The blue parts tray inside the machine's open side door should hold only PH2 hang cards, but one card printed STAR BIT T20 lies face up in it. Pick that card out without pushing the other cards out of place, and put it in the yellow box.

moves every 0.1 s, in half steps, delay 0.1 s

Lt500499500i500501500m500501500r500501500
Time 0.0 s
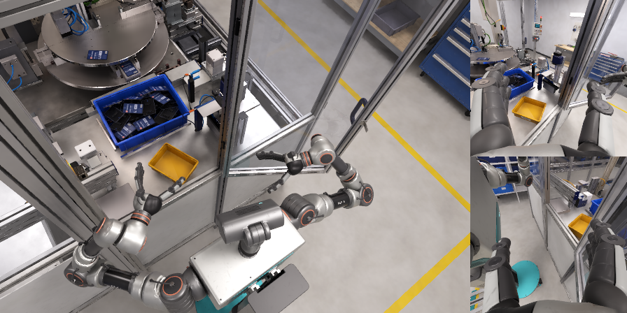C561 R558798393410537479474493596126t500425645i523574647m500574647r477574647e667836390 L461767371526507596596494474126t500576645i523426647m500426647r477426647e394827304

L495498491494498499500t500494500i500506500m500506500r500506500
L490496477487498500500t500488500i500512500m500512500r500512500
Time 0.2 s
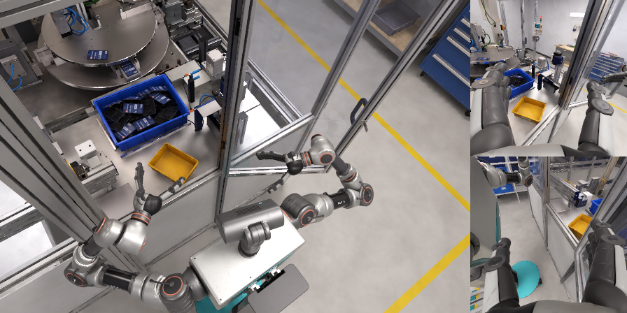C561 R558798393410537479474493596126t500425645i523574647m500574647r477574647e667836390 L461767371526508596596494474126t500575645i523427647m500427647r477427647e394827304

L484492459477496500500t500496502i500502501m500502501r500502501
L479488443469494499500t500488503i500505502m500505502r500505502
